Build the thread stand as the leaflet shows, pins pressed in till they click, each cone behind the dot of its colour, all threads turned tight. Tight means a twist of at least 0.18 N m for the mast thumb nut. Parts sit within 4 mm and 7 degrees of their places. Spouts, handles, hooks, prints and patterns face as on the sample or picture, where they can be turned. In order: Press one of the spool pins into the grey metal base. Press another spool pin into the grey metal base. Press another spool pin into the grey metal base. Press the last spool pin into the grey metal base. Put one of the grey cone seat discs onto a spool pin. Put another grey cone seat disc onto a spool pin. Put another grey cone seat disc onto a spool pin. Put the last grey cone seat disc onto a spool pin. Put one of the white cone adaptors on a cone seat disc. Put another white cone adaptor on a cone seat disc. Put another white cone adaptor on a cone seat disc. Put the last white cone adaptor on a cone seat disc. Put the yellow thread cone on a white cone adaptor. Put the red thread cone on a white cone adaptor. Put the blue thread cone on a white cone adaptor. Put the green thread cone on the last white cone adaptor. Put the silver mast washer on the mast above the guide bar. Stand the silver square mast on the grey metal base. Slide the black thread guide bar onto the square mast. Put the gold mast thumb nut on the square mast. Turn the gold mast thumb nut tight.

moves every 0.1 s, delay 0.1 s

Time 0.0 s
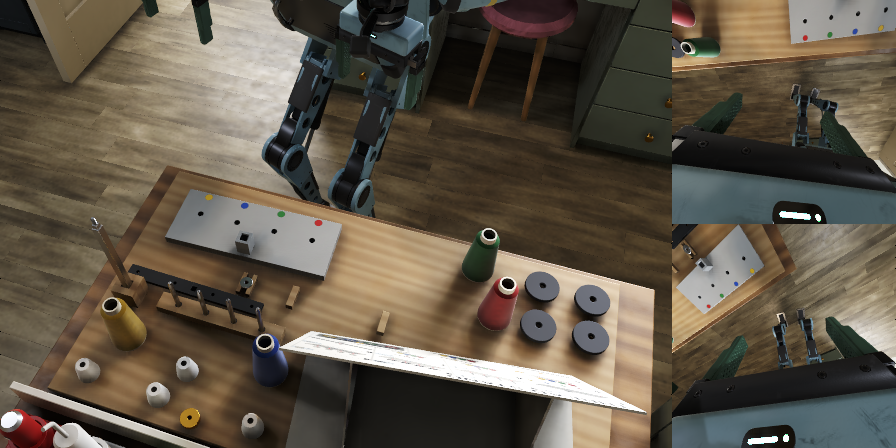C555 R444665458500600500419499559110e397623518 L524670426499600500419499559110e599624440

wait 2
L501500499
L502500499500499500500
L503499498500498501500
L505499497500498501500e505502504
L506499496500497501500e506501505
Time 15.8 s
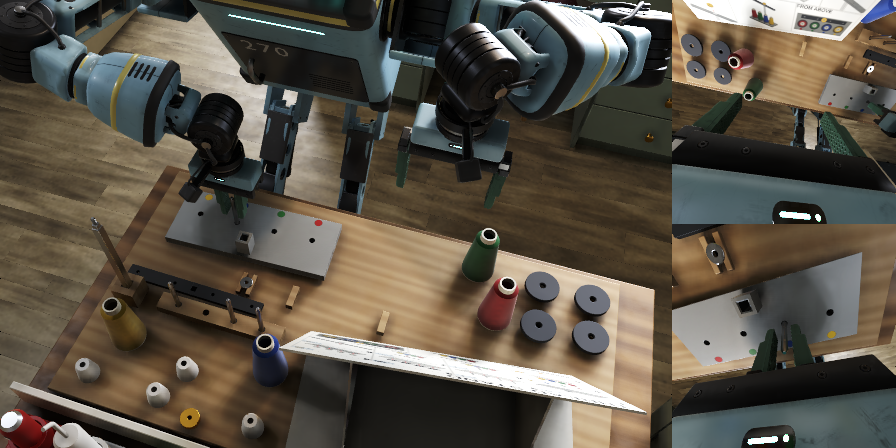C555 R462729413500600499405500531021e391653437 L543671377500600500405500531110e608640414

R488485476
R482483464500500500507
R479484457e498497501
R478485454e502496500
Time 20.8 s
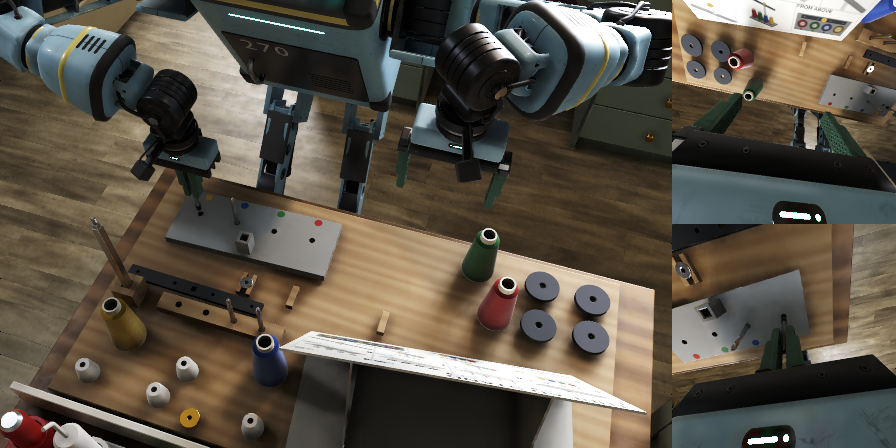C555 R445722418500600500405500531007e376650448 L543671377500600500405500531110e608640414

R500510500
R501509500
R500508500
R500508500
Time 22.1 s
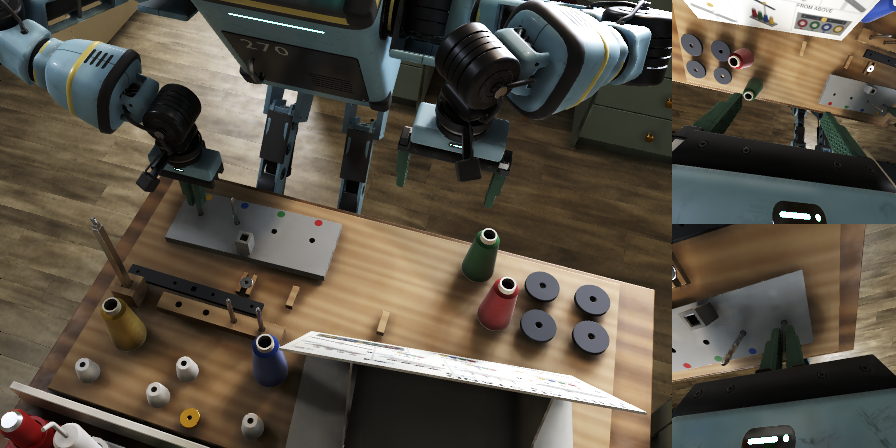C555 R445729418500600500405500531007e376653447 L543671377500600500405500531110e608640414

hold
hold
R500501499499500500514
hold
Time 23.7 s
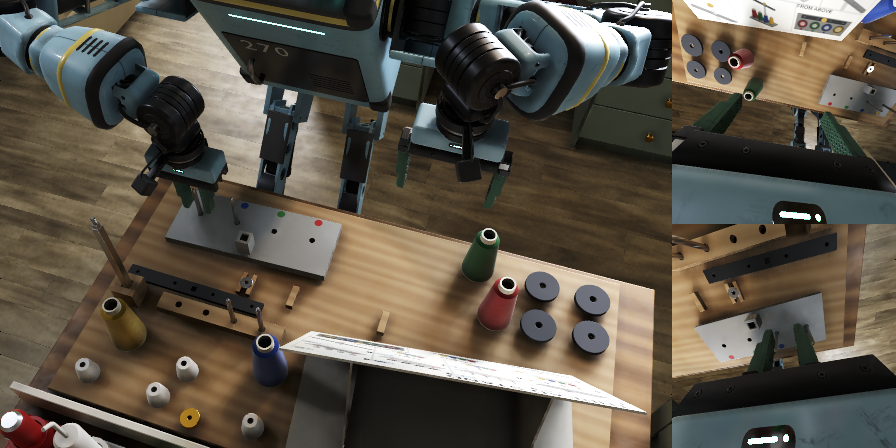C555 R453711397500600501405500531028e389646440 L543671376500600500405500531110e608640414

R518503450e537510479
R518503451e538510482
R518503452e542510483
R517504455
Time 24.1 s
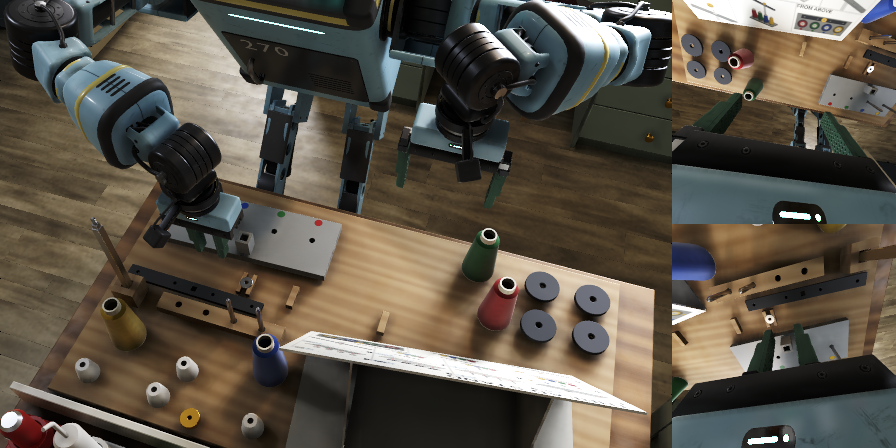C555 R461712375500600501405500531028e407650431 L543671377500600500405500531110e608640414

R514506462499500500500
R510509474
R505509485
R501506494
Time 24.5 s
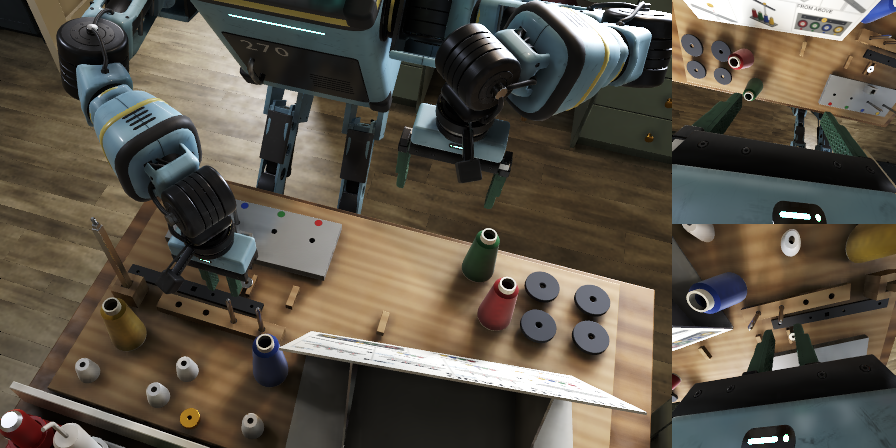C555 R465715363500600500405500531028e421656427 L543671377500600500405500531110e608640414

R500502498
hold
hold
R500507500
R499514499
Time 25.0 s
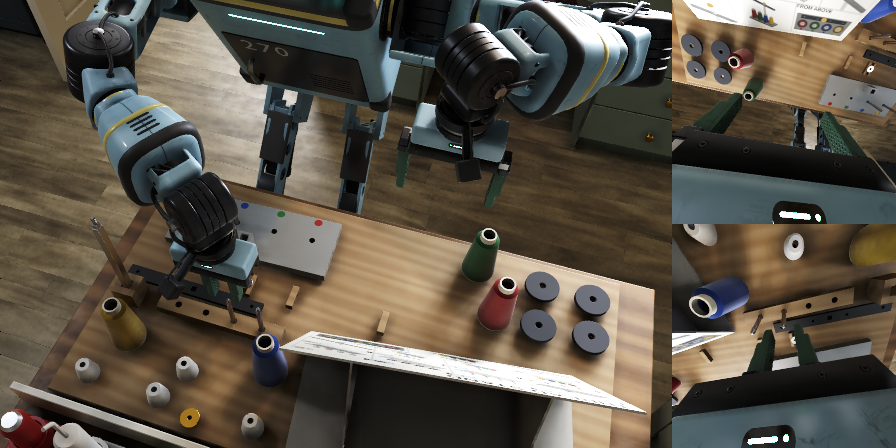C555 R465716363500600500405500531028e421657427 L543671377500600500405500531110e608640414

R499520499
R500523499
R500522500
R500518500e501507500
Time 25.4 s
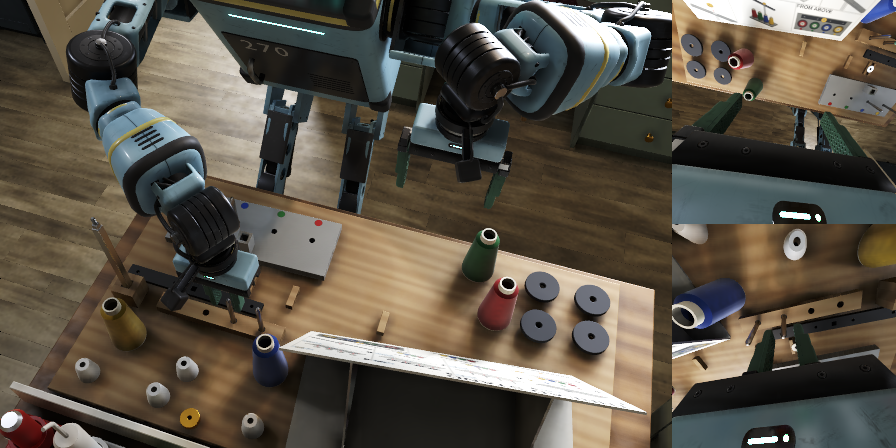C555 R465725363500600500405500531028e421662426 L543671377500600500405500531110e608640414

R500512500e501504500
R500507500e501501500
Re500501500
hold
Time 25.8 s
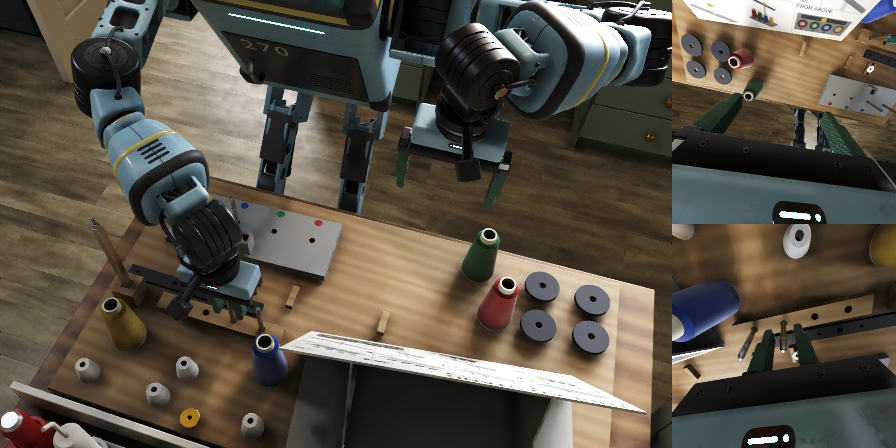C555 R465730363500600500405500531028e422663426 L543671377500600500405500531110e608640414

hold
R500500500500500500472
hold
hold
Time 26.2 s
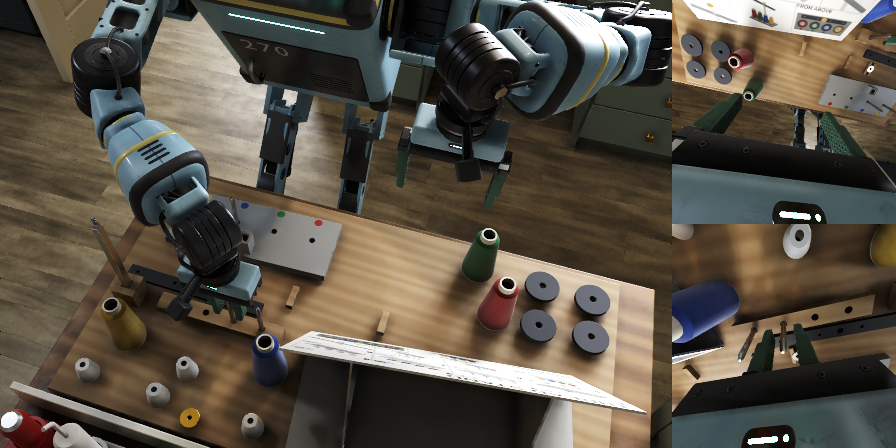C555 R465730363500600500405500531014e421663426 L543671377500600500405500531110e608640414

hold
hold
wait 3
R500492500
R501485502
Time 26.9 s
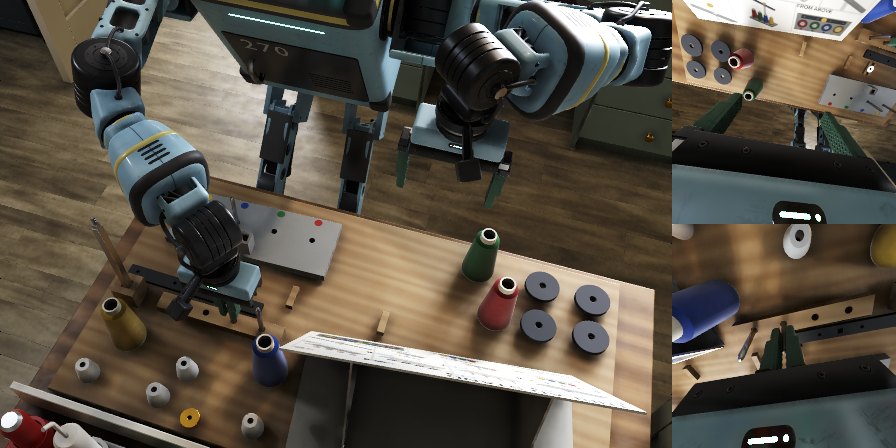C555 R465729363500600500405500531007e421663426 L543671377500600500405500531110e608640414

R503481510
R506483520
R510487531
R513494541e480484505
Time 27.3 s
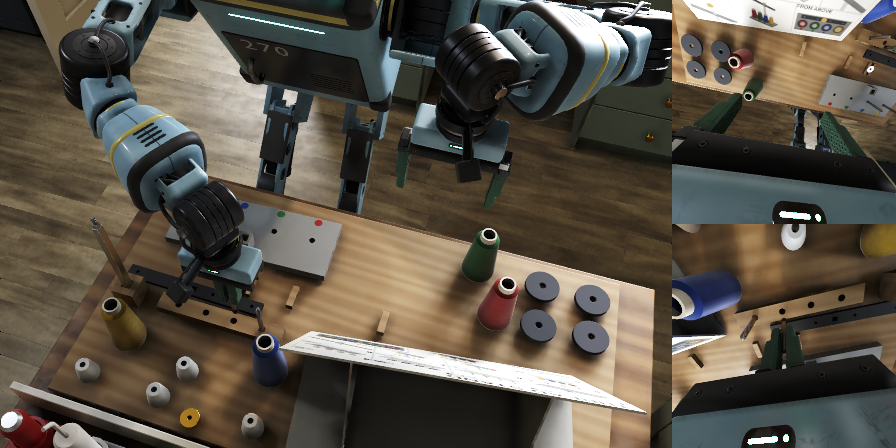C555 R467722369500600499405500531007e415657427 L543671377500600500405500531110e608640414

R514497545
R514498546
R514498546
R514498545
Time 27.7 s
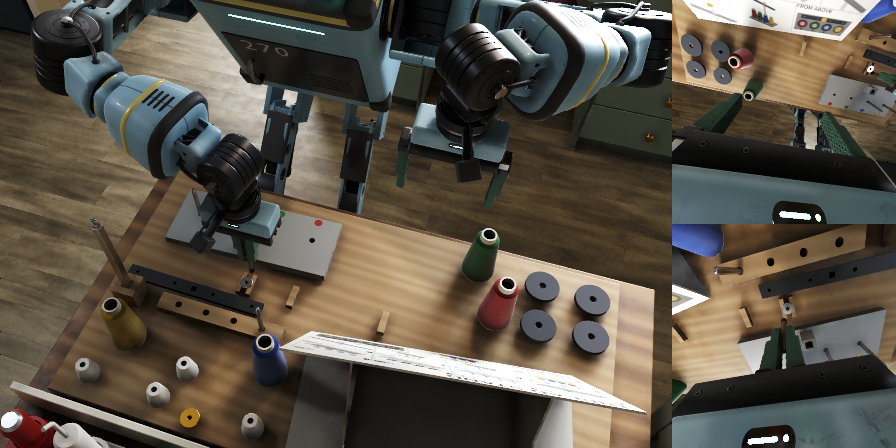C555 R473720388500600499405500531007e408652430 L543671377500600500405500531110e608640414

R514499542e496492502
R512501537e499493502
R508505525e502497500
R505508515
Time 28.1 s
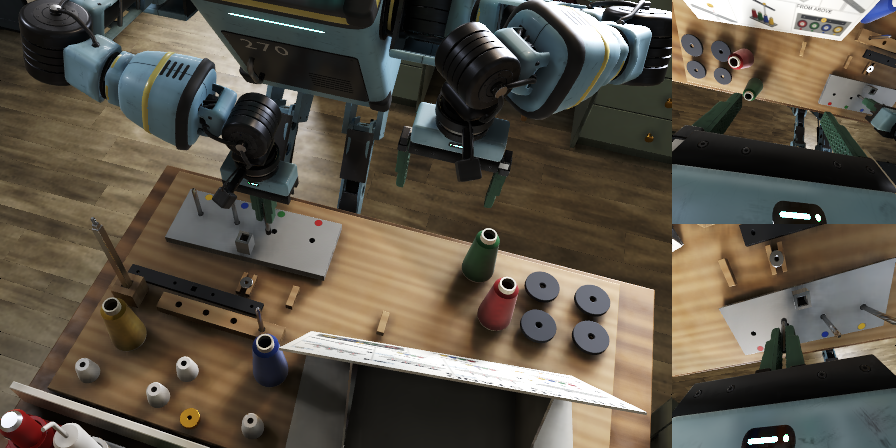C555 R479720406500600500405500531007e407649431 L543671377500600500405500531110e608640414

hold
R501501502
R500500500
R500500500
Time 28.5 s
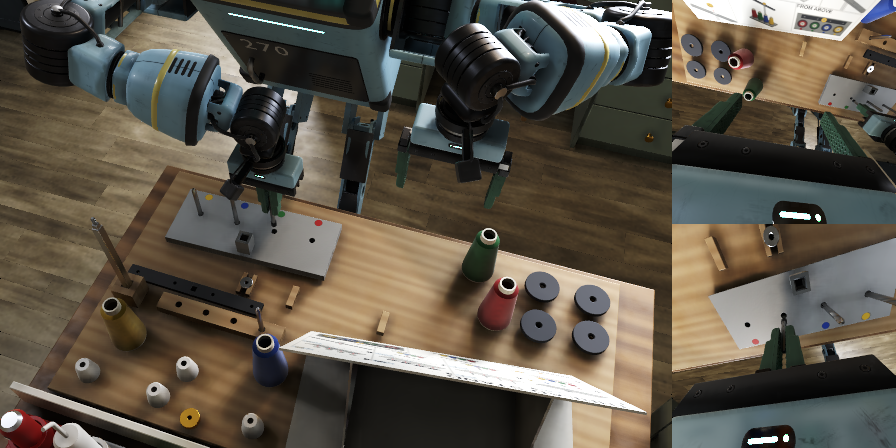C555 R480722408500600500405500531007e407650430 L543671377500600500405500531110e608640414

R500501499
R500505499
R499509498
R499510498
R500510499
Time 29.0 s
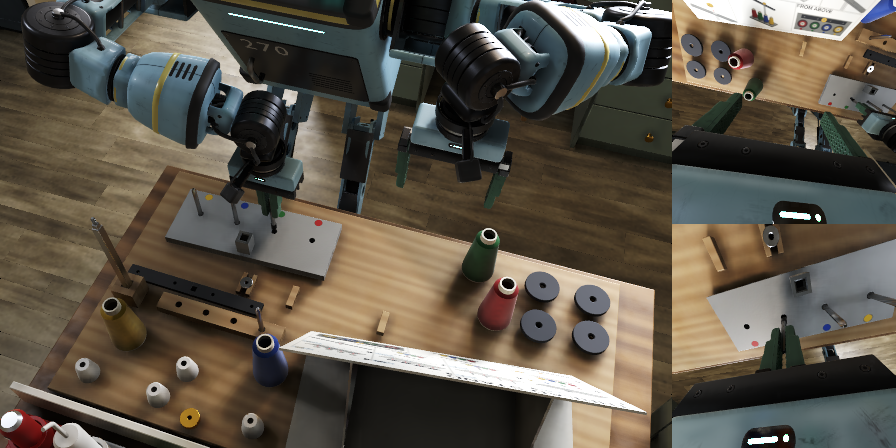C555 R479725408500600500405500531007e407652430 L543671377500600500405500531110e608640414

R500509500
R500507500
R500508500
R500509500
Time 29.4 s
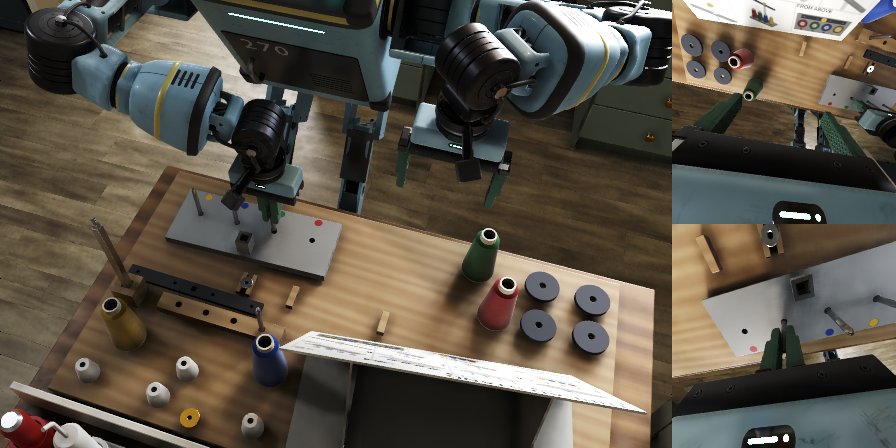C555 R479728408500600500405500531007e408653430 L543671377500600500405500531110e608640414

R500511500
R500511500
R500510500
hold
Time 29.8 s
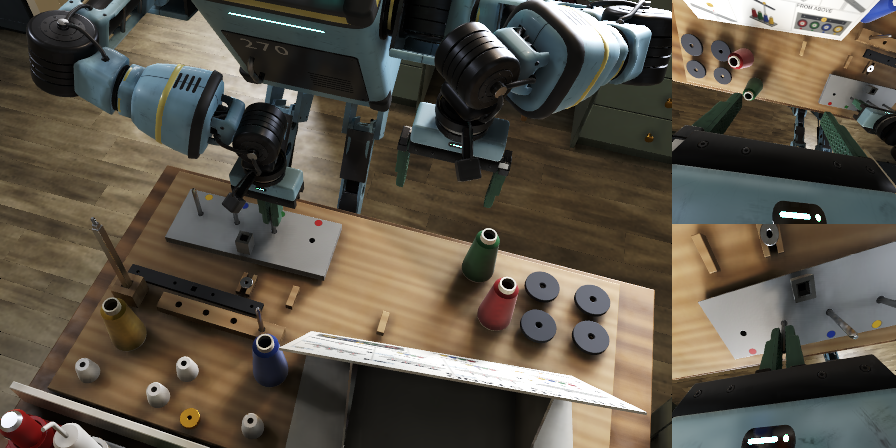C555 R479729408500600500405500531007e408654430 L543671377500600500405500531110e608640414

hold
R500500499
hold
hold
hold
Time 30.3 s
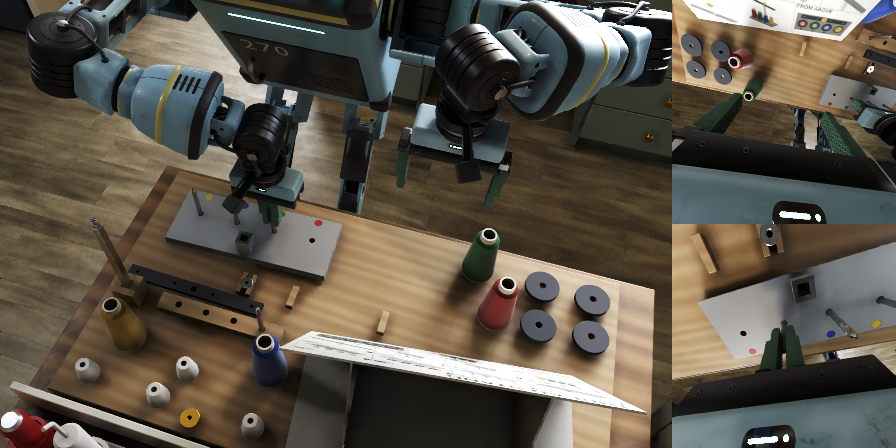C555 R479729408500600500405500531007e408654430 L543671377500600500405500531110e608640414

R500500500500500500500
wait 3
R500500500500500500514
hold
hold
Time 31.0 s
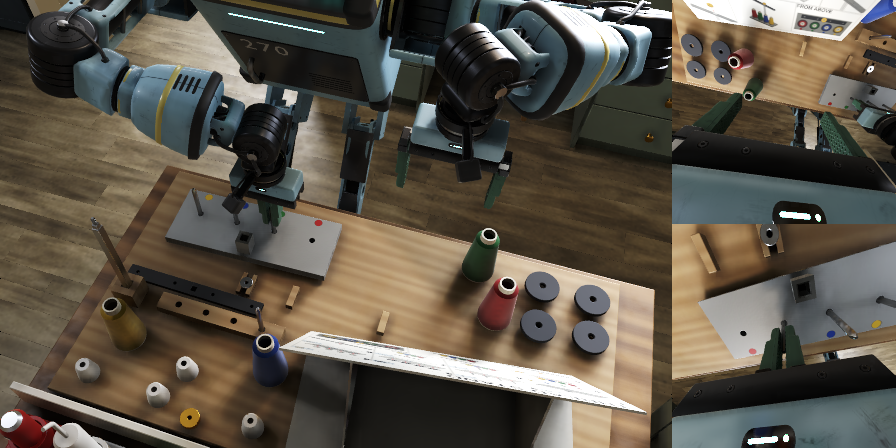C555 R479729408500600500405500531017e408654430 L543671377500600500405500531110e608640414

hold
R500499500
R499496499499499500500
R497490496498498500507
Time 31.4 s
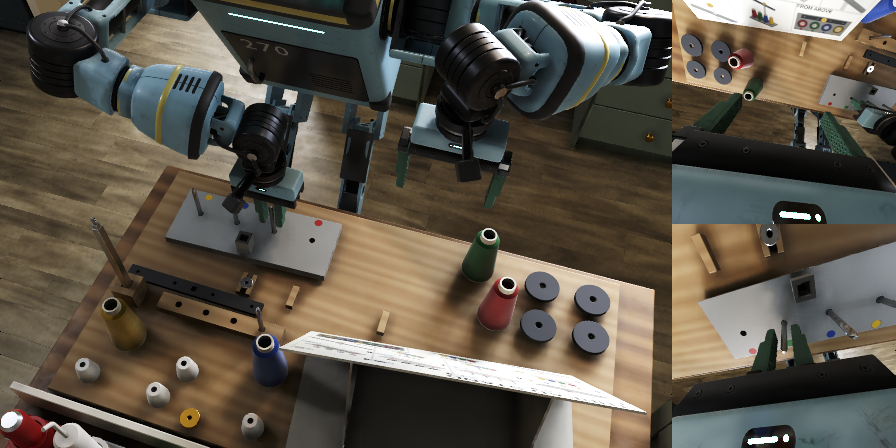C555 R479728407500600500405500531021e407654430 L543671377500600500405500531110e608640414

R491481485497495500500
R485475473497493500500
R480477463497493501500
R480482457496492501500e496493503
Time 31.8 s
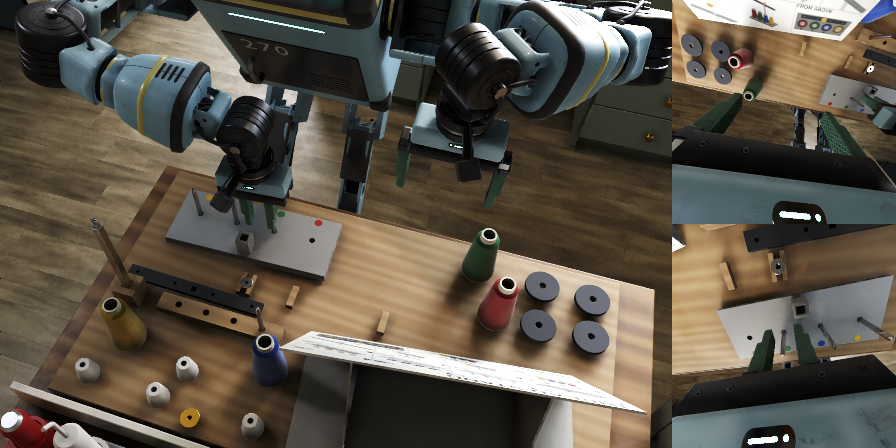C555 R473719397500600495402501522028e404650431 L543671377500600500405500531110e608640414

R486485452496492500500e505496499
R494485450496492501500
R504486451496492501500
R513489453495492500500
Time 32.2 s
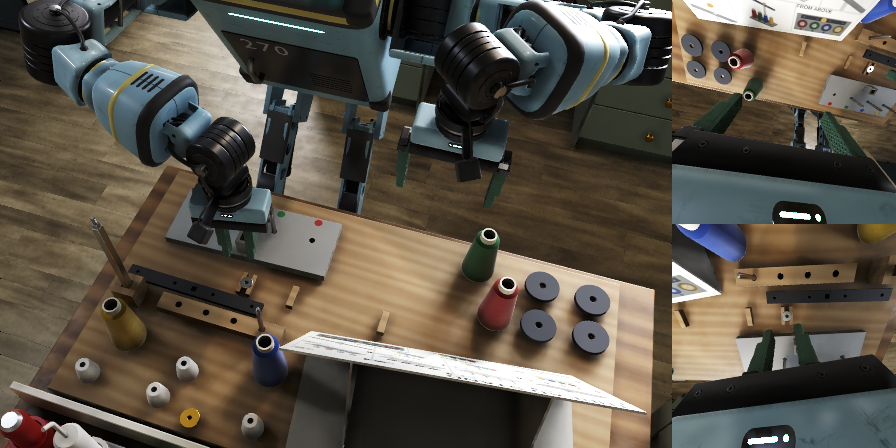C555 R470712375500599490400501510028e410650430 L543671377500600500405500531110e608640414

R518495455495492501500
R518503461495492501500
R513510475496494500500
R506514488497496500500
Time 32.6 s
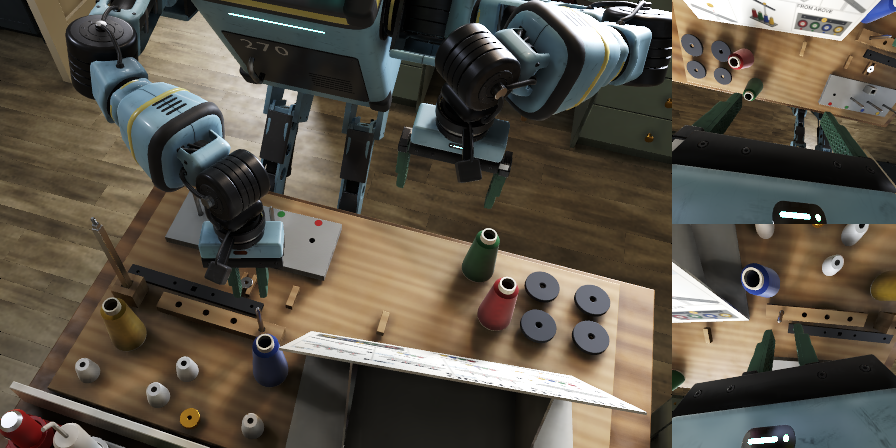C555 R476713359501599484400500498028e425655426 L543671376500600500405500531110e608640414

R502509496
hold
hold
hold
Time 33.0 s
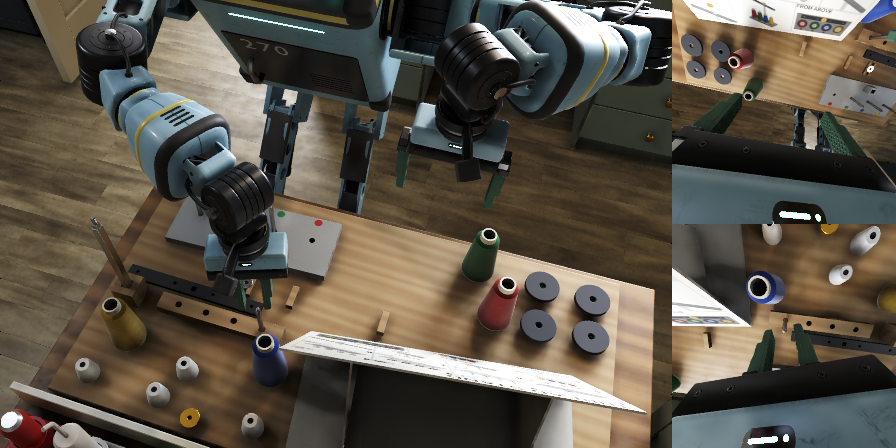C555 R477715358501598483400500497028e426656426 L543671377500600500405500531110e608640414

R500502500
R500507500
R501514500e502505499
R501520499e503507499
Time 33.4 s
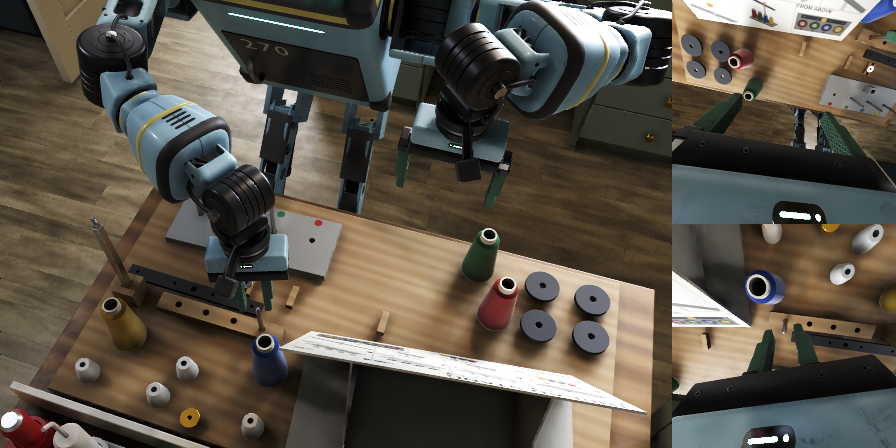C555 R477718358501598483400500497028e426658426 L543671377500600500405500531110e608640414

R500523499
R500522500
R500518500
R500511500
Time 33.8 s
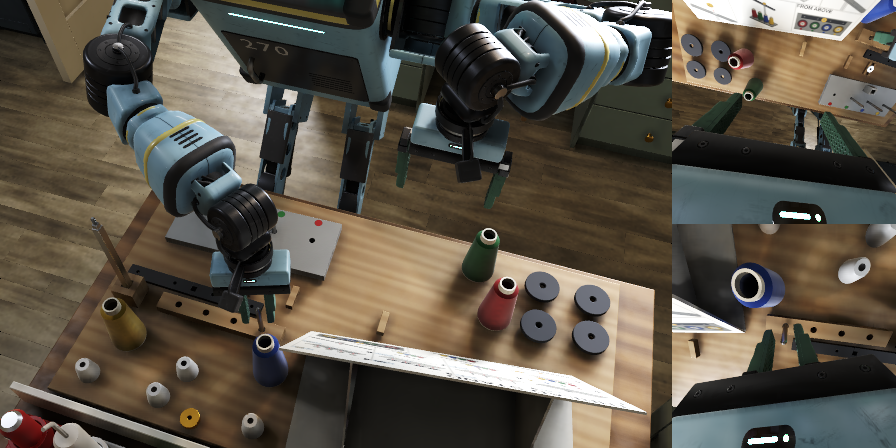C555 R477727358501598483400500497028e427662426 L543671377500600500405500531110e608640414

R500506500
R500503500
hold
hold
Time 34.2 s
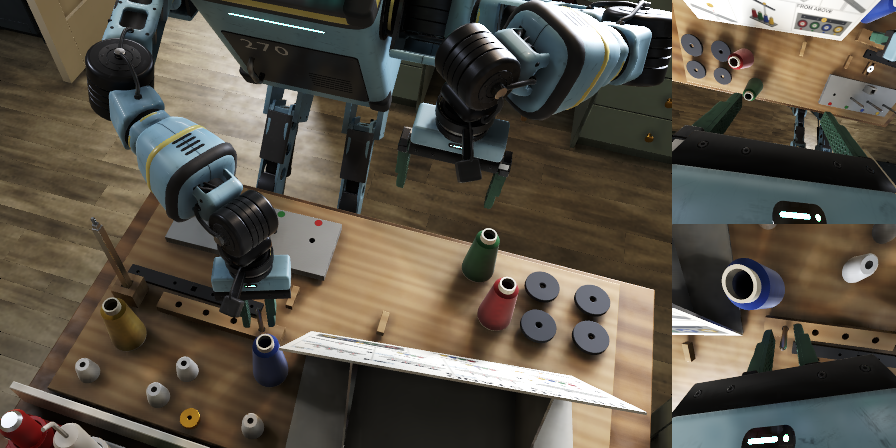C555 R477729358501598482400500497028e427664426 L543671377500600500405500531110e608640414

R500500500500500500472
hold
hold
hold
